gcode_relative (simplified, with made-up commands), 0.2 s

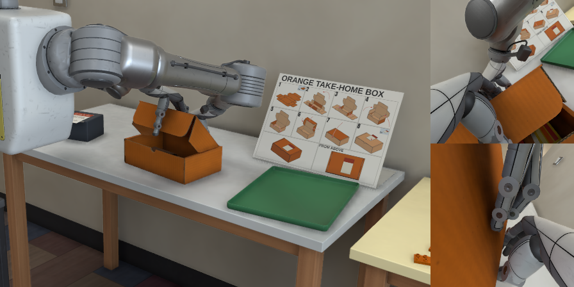R 718 -21 815, 4 6 -100, 20 98 7, 28, tips 15 29 134, 25 73 136, 6 73 135, -12 73 131. L 602 -17 897, 6 -8 -100, -99 14 -7, 101, tips 9 9 133, 25 -108 136, 7 -109 135, -11 -105 131. Base. Camera -714 -1077 1394, 78 54 -31, 57 -82 4

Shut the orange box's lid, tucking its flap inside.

T1 G91 G1 X0.0 Y0.0 Z0.0 A0.0 B0.0 C0.0 S27.7
T2 G91 G1 X2.4 Y0.6 Z-7.9 A0.0 B-0.2 C0.1 S86.5
